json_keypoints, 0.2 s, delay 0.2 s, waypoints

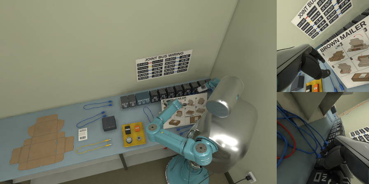R 274 -588 49, 25 -18 -95, 68 73 4, 2, tips 17 35 123, 16 58 125, 6 45 63. L 384 -107 274, 0 0 -100, -85 52 0, 17, tips 15 -25 124, 15 -69 125, 7 -43 74. Base. Camera 72 660 1492, 40 -49 -78, -82 -58 -5
{"right": {"points": [244.0, -566.5, 163.7, 266.5, -595.7, 49.0, 281.3, -579.7, 49.9], "thumb": [17.4, 34.9, 123.4], "index": [16.2, 58.4, 125.4], "middle": [6.3, 45.0, 62.6]}, "left": {"points": [384.5, -106.9, 393.5, 368.6, -98.0, 273.5, 399.8, -117.0, 273.5], "thumb": [14.7, -24.6, 124.0], "index": [14.8, -68.9, 125.4], "middle": [6.5, -43.5, 74.0]}, "base": [0.0, 0.0, 0.000]}

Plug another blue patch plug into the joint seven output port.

{"right": {"points": [250.5, -575.7, 163.7, 273.6, -604.8, 49.2, 287.3, -590.2, 49.9], "thumb": [20.6, 72.7, 102.7], "index": [24.7, 19.1, 101.3], "middle": [6.3, 44.9, 62.4]}, "left": {"points": [385.5, -108.8, 392.2, 369.6, -100.0, 272.2, 400.7, -118.6, 272.2], "thumb": [14.7, -24.3, 124.2], "index": [14.7, -68.5, 125.4], "middle": [6.5, -42.8, 73.1]}, "base": [0.6, 0.2, -0.001]}
